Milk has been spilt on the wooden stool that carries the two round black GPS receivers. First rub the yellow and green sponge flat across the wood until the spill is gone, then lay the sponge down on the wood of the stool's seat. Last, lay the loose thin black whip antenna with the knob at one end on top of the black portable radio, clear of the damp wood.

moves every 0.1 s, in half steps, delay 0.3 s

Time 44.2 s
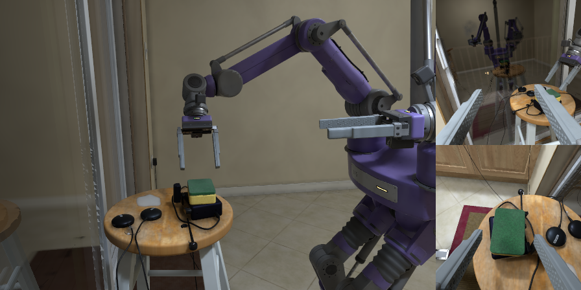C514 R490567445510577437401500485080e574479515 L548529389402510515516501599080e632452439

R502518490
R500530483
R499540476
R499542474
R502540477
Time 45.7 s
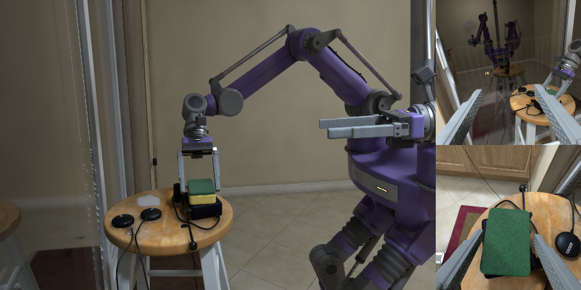C514 R490580437510577437401500485070e569486511 L548529389402510515516501599080e632452439

hold
hold
hold
R500490500
R495474502
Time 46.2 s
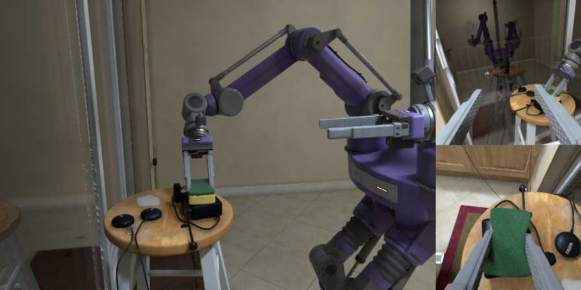C514 R490580438510577437401500485047e569486511 L548529389402510515516501599080e632452439

R486452509500504500500
R471438519500508500500
R445450532500516500500
R420472546500526500500
R405490555497530501500
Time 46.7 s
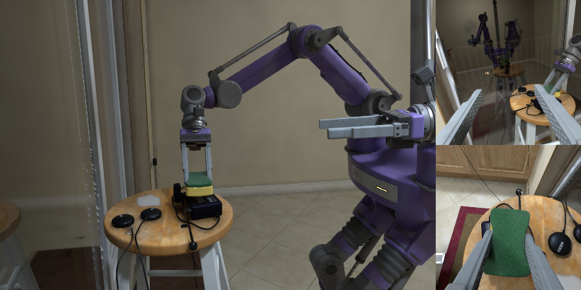C514 R488572439508577437401500487046e571484512 L548529389402510515516501599080e632452439

R405502557497532501500
R410520555500530500500
R418538550500526500500
R438558538500518500500
R458566524499510502500
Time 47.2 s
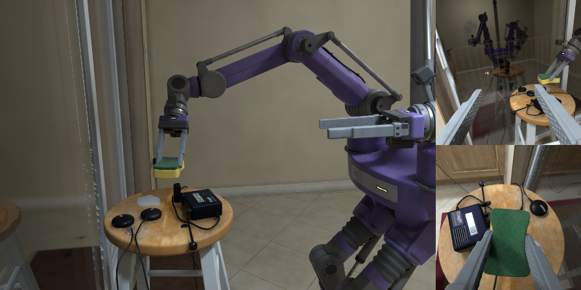C514 R466568452493577436401500511046e567487517 L548529389402510515516501599080e632452439

R478554513
R491536505502502501500
R499518502
hold
hold
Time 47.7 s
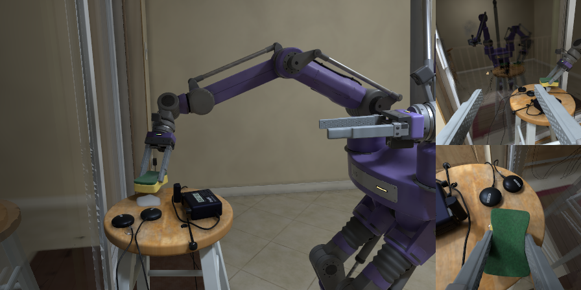C514 R453581459486576437403500522046e559500519 L548529389402510515516501599080e632452439

hold
R500506500
R500516500
R500528500
R500534500
